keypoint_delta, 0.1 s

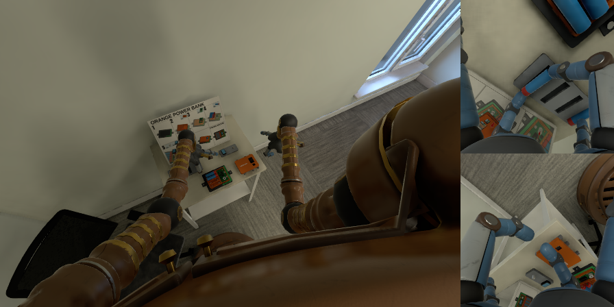R 258 977 543, 0 100 0, -89 0 -45, 22, tips 0 -20 162, 143 0 160, 0 21 162, -146 0 158. L -208 1059 516, 0 100 0, 45 0 -89, 61, tips 0 38 170, 136 0 166, 0 -42 176, -136 0 165. Base. Camera 1086, 0 87 48, 100 0 0

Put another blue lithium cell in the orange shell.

R500500500t500500500i502500498m500499500r500500500 L502473498491500511507500486t500496499i492500505m500508498r508500505 B500500500
